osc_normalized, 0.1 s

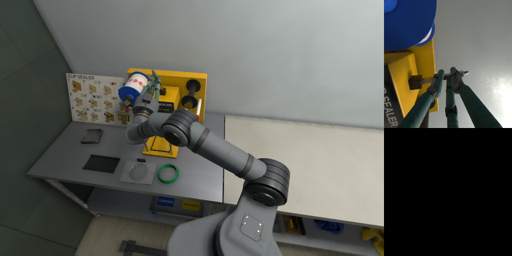R 751 131 365, 91 -37 20, 12 67 73, 20. Base. Head -15 47. Camera 18 148 801, 66 -17 -73, -26 -97 0

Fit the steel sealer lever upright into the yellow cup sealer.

[0.006, -0.017, -0.001, 0.058, 0.027, 0.002, 1.00, 0.000, 0.000, 0.000, 0.000, 0.000]
